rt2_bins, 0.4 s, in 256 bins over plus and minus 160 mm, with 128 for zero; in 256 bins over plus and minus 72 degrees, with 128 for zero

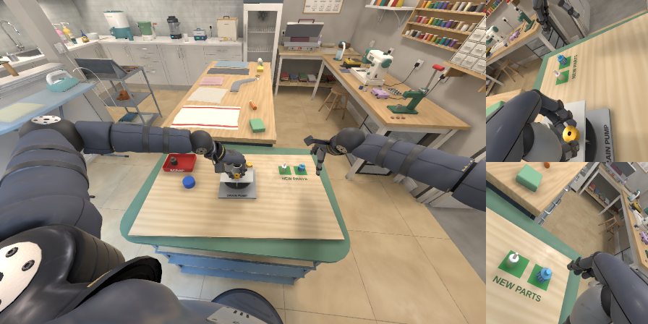R 671 -72 168, 0 0 -100, 97 24 0, 96, tips 15 -12 123, 21 106 124, 4 106 125, -13 107 122, -28 104 102. L 499 212 145, 0 0 -100, -76 65 0, 15, tips 15 -32 123, 24 -63 125, 5 -61 125, -10 -43 56, -22 -41 51. Base. Head 22 46. Camera 125 31 647, 65 26 -72, 38 -93 0

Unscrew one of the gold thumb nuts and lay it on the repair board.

0 128 128 128 128 128 128 0 128 128 128 128 128 128 128 128 128 128 128 128 128 128 128 121 145 149 128 128 135 255 127 130 129 128 128 127 128 127 128 128 128 128 128 128 128 128 128 128 128 128
